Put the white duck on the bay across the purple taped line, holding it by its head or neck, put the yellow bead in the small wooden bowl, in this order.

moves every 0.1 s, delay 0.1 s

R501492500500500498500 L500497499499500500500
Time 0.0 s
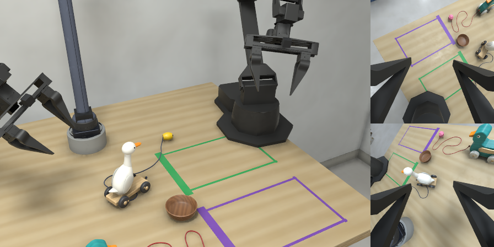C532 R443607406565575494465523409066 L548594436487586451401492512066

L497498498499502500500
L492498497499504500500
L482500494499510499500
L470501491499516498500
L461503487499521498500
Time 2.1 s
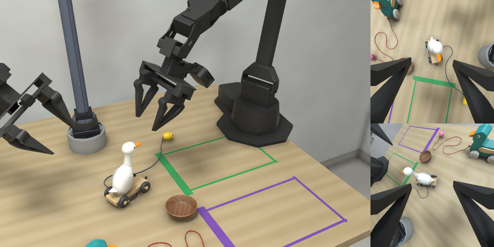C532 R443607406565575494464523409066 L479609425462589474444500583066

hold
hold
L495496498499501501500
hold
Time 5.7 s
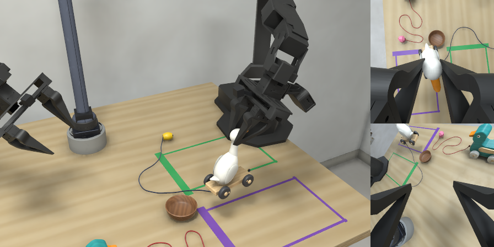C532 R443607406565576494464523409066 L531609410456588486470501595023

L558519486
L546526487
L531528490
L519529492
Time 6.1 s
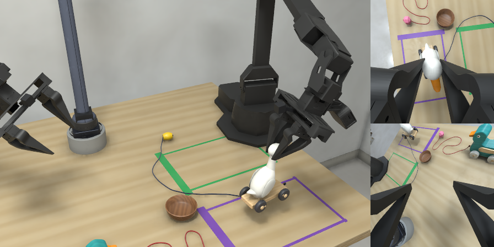C532 R443607406565576494464523409066 L547616406455588488473500596023

L510525496499499500500
L504519498
L502511498
hold
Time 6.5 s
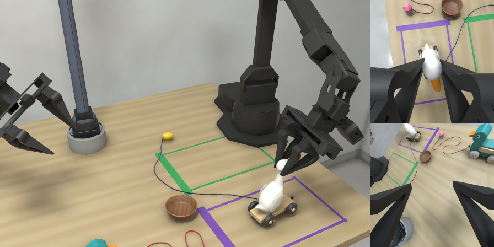C532 R443607406565576494464523409066 L549623406455589487473500596023

hold
hold
hold
hold
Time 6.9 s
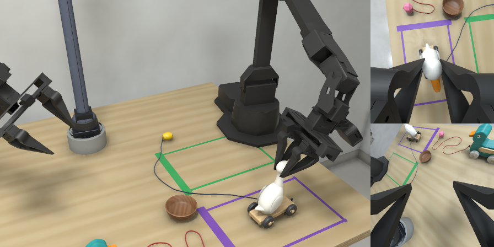C532 R443607406565576494464523409066 L549623405455588487473501596023

hold
L501500500500500500532
L501499500
hold
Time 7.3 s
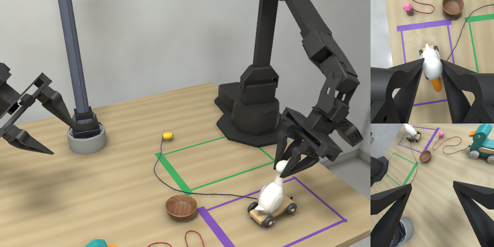C532 R443607406565576494464523409066 L549623405455588487473501596034

hold
hold
hold
hold
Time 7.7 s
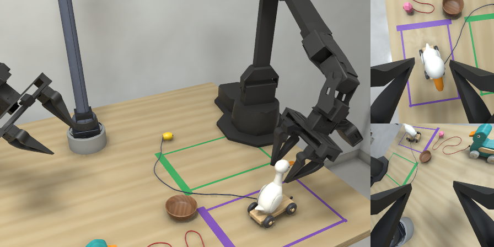C532 R443607406565576494464523409066 L549623405455588487473501596055

hold
L502483500498500500500
L503467501497500500500
L502447505497500500500
L499434510498500500500
L486446525499502499500
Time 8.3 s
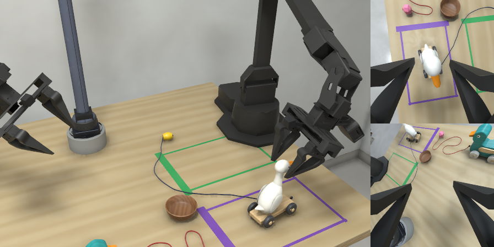C532 R443607406565576494464523409066 L549617407454588489473498596055

L472468540499505499500
L459489550499508499500
L453504557500509500486
L451512558500509500500
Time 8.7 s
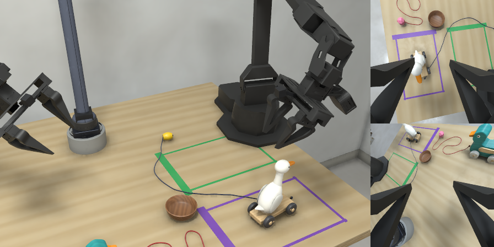C532 R443607406565576494464523409066 L541609418454588493478496597055

L451515557500509500500
L451516557500508500500
L451516557500508501500
L450517557500509501500
